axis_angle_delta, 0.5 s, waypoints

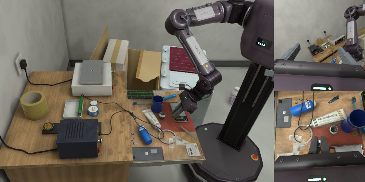R 429 -240 771, 39 -38 -84, -70 -71 0, 9. L 471 74 1195, 35 -93 -7, -86 -29 -42, 110. Camera 1239 115 1624, -61 -46 -64, -64 77 6

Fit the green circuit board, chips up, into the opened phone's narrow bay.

right position: -12.0 -7.4 -2.4; rotation: -0.05 0.25 0.97 0.5; gripper: 0.6
left position: 0.0 0.0 0.0; rotation: 0.79 -0.56 0.23 0.1
